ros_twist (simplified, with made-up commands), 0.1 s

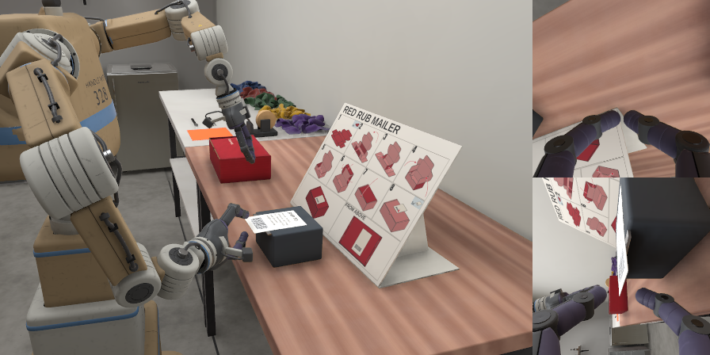R 372 -282 77, 62 78 -10, -7 -8 -99, 28, tips 0 -23 146, 0 22 147. L 448 13 126, 33 -10 -94, 30 95 0, 2, tips 0 11 143, 0 -8 145. Base. Camera 227 -1120 502, 21 91 -35, 97 -22 0

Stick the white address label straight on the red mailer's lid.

right_twist: {linear: {x: 0.064, y: 0.009, z: 0.000}, angular: {x: 0.00, y: 0.00, z: 0.00}}
right_gripper: {position: 0.029}
right_thumb: {thumb_x: 0.000, thumb_y: 0.000, thumb_z: 0.000}
right_index: {index_x: 0.000, index_y: 0.000, index_z: 0.000}
left_twist: {linear: {x: 0.000, y: 0.000, z: 0.000}, angular: {x: 0.00, y: 0.00, z: 0.00}}
left_gripper: {position: 0.000}
left_thumb: {thumb_x: 0.000, thumb_y: -0.126, thumb_z: -0.064}
left_index: {index_x: 0.000, index_y: 0.173, index_z: -0.110}
cmd_vel: {linear: {x: 0.000, y: 0.000}, angular: {z: 0.00}}
